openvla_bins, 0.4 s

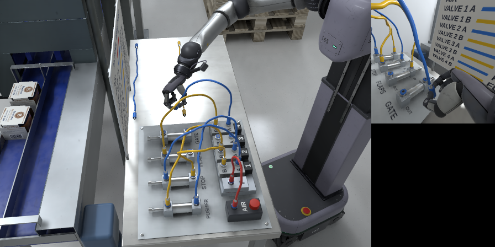R -29 -47 1149, 20 96 20, -90 26 -35, 2, tips 15 28 89, 15 48 91, 6 38 52, -8 36 47. Base. Camera 893, -1 -69 -73

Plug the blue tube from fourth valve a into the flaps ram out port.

149 175 82 84 153 115 0 128 128 128 128 128 128 128 128 128 128 128 128 128 128 128
